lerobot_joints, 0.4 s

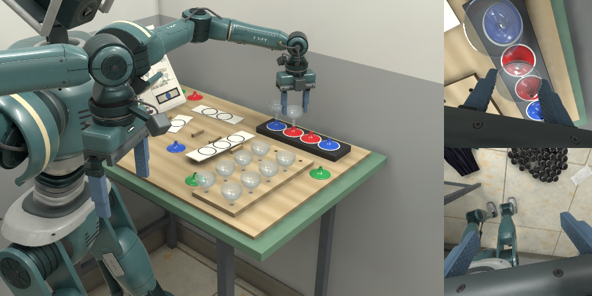R joints -11 126 36 122 -49 88 -134, 317 -270 356, 0 0 -100, 0 -100 0, 110. L joints 95 86 -106 71 -85 79 -73, 371 631 116, 1 0 -100, 84 54 1, 55. Torso joints 444. Base. Camera 719 -872 807, -32 82 -48, 93 36 -1
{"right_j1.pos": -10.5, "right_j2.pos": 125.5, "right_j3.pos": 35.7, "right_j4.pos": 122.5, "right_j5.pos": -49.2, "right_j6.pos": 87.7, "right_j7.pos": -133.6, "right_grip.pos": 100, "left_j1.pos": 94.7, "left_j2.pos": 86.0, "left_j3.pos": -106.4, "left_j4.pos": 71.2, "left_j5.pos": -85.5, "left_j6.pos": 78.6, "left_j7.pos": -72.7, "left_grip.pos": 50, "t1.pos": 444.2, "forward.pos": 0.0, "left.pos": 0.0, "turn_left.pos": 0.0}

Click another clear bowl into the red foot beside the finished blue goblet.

{"right_j1.pos": -10.4, "right_j2.pos": 125.5, "right_j3.pos": 35.8, "right_j4.pos": 122.4, "right_j5.pos": -49.1, "right_j6.pos": 88.0, "right_j7.pos": -133.7, "right_grip.pos": 100, "left_j1.pos": 95.3, "left_j2.pos": 86.2, "left_j3.pos": -105.5, "left_j4.pos": 71.5, "left_j5.pos": -86.2, "left_j6.pos": 80.4, "left_j7.pos": -72.5, "left_grip.pos": 40, "t1.pos": 443.4, "forward.pos": 0.0, "left.pos": 0.0, "turn_left.pos": 0.0}
